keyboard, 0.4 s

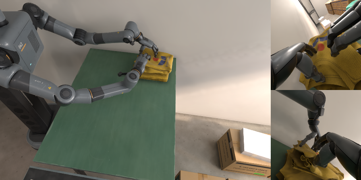R 64 757 842, 33 67 67, 28 -75 60, 39, tips 17 19 123, 26 75 125, 6 76 125, -15 76 121. L 99 774 937, 7 100 -1, -100 7 -1, 86, tips 17 5 124, 28 -98 125, 6 -98 125, -17 -98 121. Base. Camera 858, 1 78 63, 100 -2 0

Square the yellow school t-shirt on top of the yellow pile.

R> w2 z3 thumb 0 -1 0 L> x2
